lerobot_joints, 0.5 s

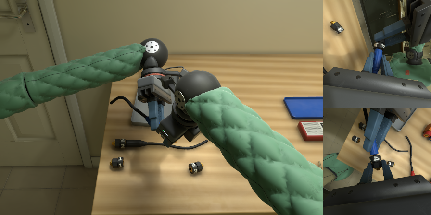R joints -31 101 38 123 102 -70 -15, 631 -437 988, 25 23 -94, 81 -59 7, 26. L joints 82 -12 -74 55 135 -103 155, 663 -392 986, -84 -23 -48, -54 35 77, 21. Torso joints 537. Camera 143 -489 1545, 72 12 -68, 17 -98 1
{"right_j1.pos": -30.5, "right_j2.pos": 101.2, "right_j3.pos": 37.7, "right_j4.pos": 123.4, "right_j5.pos": 102.1, "right_j6.pos": -70.0, "right_j7.pos": -15.0, "right_grip.pos": 24, "left_j1.pos": 81.6, "left_j2.pos": -12.1, "left_j3.pos": -73.6, "left_j4.pos": 55.5, "left_j5.pos": 134.6, "left_j6.pos": -103.4, "left_j7.pos": 154.9, "left_grip.pos": 19, "t1.pos": 537.2}

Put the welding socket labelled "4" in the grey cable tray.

{"right_j1.pos": -30.5, "right_j2.pos": 101.2, "right_j3.pos": 37.7, "right_j4.pos": 123.4, "right_j5.pos": 102.1, "right_j6.pos": -70.1, "right_j7.pos": -15.0, "right_grip.pos": 0, "left_j1.pos": 81.8, "left_j2.pos": -11.5, "left_j3.pos": -73.4, "left_j4.pos": 57.3, "left_j5.pos": 132.4, "left_j6.pos": -101.3, "left_j7.pos": 152.7, "left_grip.pos": 0, "t1.pos": 537.3}
